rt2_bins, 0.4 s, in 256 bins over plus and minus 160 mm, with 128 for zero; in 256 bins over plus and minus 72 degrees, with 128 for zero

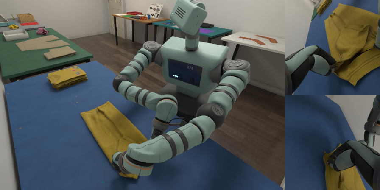R 541 87 31, -2 -10 -99, 99 15 -4, 0, tips 13 36 102, 14 49 104, 3 49 104. L 668 34 31, 0 2 -100, 3 100 2, 0, tips 11 -36 102, 16 -45 104, 3 -44 104. Base. Camera 870 278 582, -65 -50 -57, -61 80 0

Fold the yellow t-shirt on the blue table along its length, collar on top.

0 126 120 150 138 126 127 255 128 129 128 128 127 128 128 127 128 126 119 150 130 127 129 255 128 128 128 128 128 128 128 128 128 128 128 128
